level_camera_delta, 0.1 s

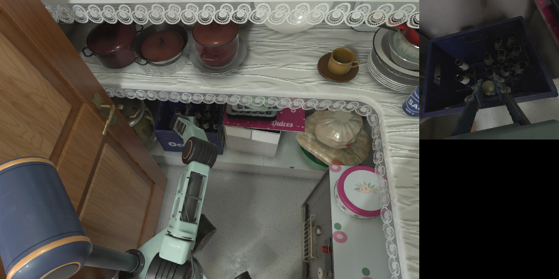R -238 1241 771, 3 85 52, 100 0 -7, 28. Camera 1515, -10 88 47, 99 11 0

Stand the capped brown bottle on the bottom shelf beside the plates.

R500471497510497500495
